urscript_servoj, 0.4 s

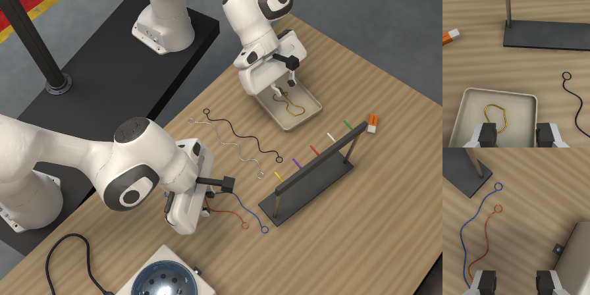R joints 89 -16 -72 145 -63 20 -130, 542 -178 192, 49 6 -87, 31 -95 11, 33. L joints 97 -51 -94 147 -136 31 -90, 541 225 141, 72 -24 -65, -32 -95 0, 33. Camera 782 -448 1162, -26 37 -89, 86 51 -4
servoj([1.5487, -0.2796, -1.2608, 2.5257, -1.1060, 0.3566, -2.2645]) # right
rq_move(149) # right
servoj([1.7015, -0.8842, -1.6418, 2.5716, -2.3661, 0.5359, -1.5634]) # left
rq_move(150) # left

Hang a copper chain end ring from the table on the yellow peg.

servoj([1.5969, 0.3203, -1.3287, 2.5136, -0.9322, -0.1269, -1.9656]) # right
servoj([1.6933, -0.8809, -1.6341, 2.5610, -2.3646, 0.4801, -1.6010]) # left
